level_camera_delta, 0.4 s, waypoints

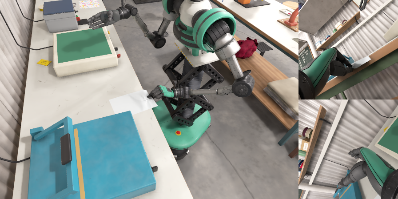R -248 462 978, -23 -9 -97, -96 18 21, 96, tips 15 -12 123, 21 106 124, 4 106 125, -13 107 122, -28 104 102. L 9 839 808, -86 44 -26, 42 90 11, 0, tips 15 -37 126, 17 -50 125, 6 -44 72, -10 -40 65, -21 -39 58. Camera 844, 1 73 68, 100 -1 0

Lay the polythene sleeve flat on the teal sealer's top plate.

R500500500 L420387474512499461501t501493499i500504499m500500500r500500501l501500501
